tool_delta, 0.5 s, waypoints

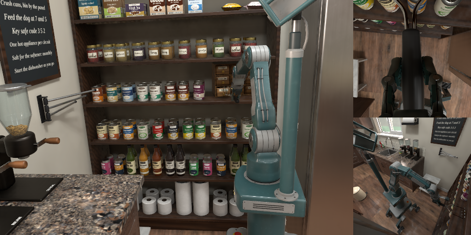R 337 413 1774, -2 87 49, 100 1 2, 24. Base. Camera 565, -1 28 96, 100 5 0

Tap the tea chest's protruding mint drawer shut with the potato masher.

R529471539500501499476 B500500500
